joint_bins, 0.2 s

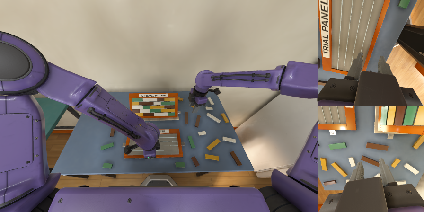R joints 133 33 35 102 -37 -70 -41, 508 -203 165, 0 0 -100, 97 22 0, 40. L joints 135 6 47 134 -59 -44 29, 278 43 94, 0 1 -100, -99 -13 0, 40. Torso joints 817. Base. Head 0 52. Camera 126 0 666, 62 0 -78, 0 -100 0

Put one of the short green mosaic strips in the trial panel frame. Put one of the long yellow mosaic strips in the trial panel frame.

139 152 112 155 102 136 119 108 121 109 139 114 131 127 134 108 128 128 128 128 128 128
